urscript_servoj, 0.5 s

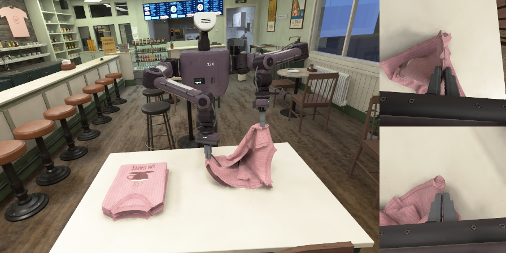R joints 92 10 -109 85 -68 -6 12, 507 5 165, 17 1 -99, -43 -90 -9, 2. L joints 121 65 -115 123 -78 -1 36, 455 271 307, 26 1 -97, 90 -36 24, 6. Torso joints 832. Base. Camera 1416 6 752, -90 -8 -42, -6 100 -7
servoj([1.6089, 0.1741, -1.9048, 1.4894, -1.1892, -0.1039, 0.2044]) # right
rq_move(250) # right
servoj([2.1059, 1.1345, -1.9996, 2.1524, -1.3649, -0.0145, 0.6248]) # left
rq_move(241) # left
set_torso([0.832])
set_base([0.000, 0.000, 0.0000])

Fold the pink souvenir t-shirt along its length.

servoj([1.8102, 0.3619, -1.8569, 1.7390, -1.2724, -0.0476, 0.6170]) # right
rq_move(251) # right
servoj([2.3757, 1.1387, -2.1012, 2.1827, -1.3850, 0.0747, 0.7580]) # left
rq_move(245) # left
set_base([0.000, 0.000, -0.0002])
